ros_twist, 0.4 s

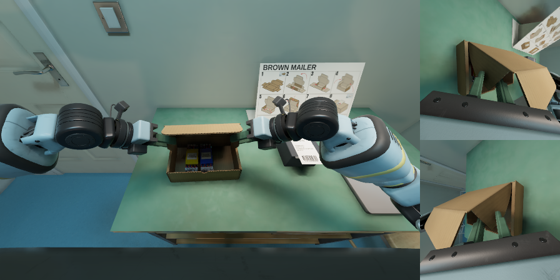R 487 -87 157, 32 65 -69, 27 -76 -59, 25. L 477 130 155, 38 -61 -69, -19 -78 59, 27. Base. Head 0 50. Camera 193 0 502, 65 0 -76, 0 -100 0

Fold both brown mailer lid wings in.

right_twist: {linear: {x: -0.034, y: -0.005, z: -0.054}, angular: {x: -0.02, y: -0.49, z: 0.02}}
right_gripper: {position: 0.022}
left_twist: {linear: {x: -0.036, y: 0.001, z: -0.049}, angular: {x: 0.03, y: -0.48, z: -0.03}}
left_gripper: {position: 0.025}
cmd_vel: {linear: {x: 0.000, y: 0.000}, angular: {z: 0.000}}
head: {pan: 0.00, tilt: 0.00}
